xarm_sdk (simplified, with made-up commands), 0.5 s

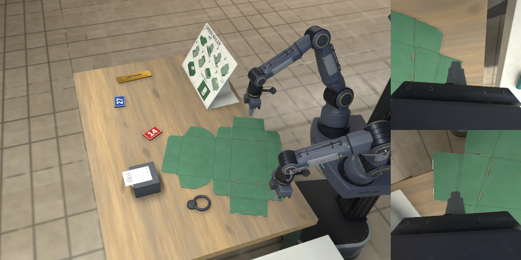R 492 -194 103, 0 0 -100, 0 100 0, 0. L 491 301 101, 0 0 -100, 0 100 0, 0. Base. Camera 945 1102 1350, -10 -69 -72, -99 11 3
right.set_servo_cartesian([492.1, -193.9, 103.2, -179.9, 0.0, 179.9])
right.set_gripper_position(0)
left.set_servo_cartesian([491.2, 301.4, 100.9, -180.0, 0.0, 179.8])
left.set_gripper_position(0)
base.move(0.0, 0.0, 0.0)

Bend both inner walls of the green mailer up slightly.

right.set_servo_cartesian([492.4, -192.7, 103.2, -179.9, 0.0, 179.9])
right.set_gripper_position(2)
left.set_servo_cartesian([491.4, 302.5, 100.3, -180.0, 0.0, 179.8])
left.set_gripper_position(11)
base.move(41.8, 106.8, -9.2)
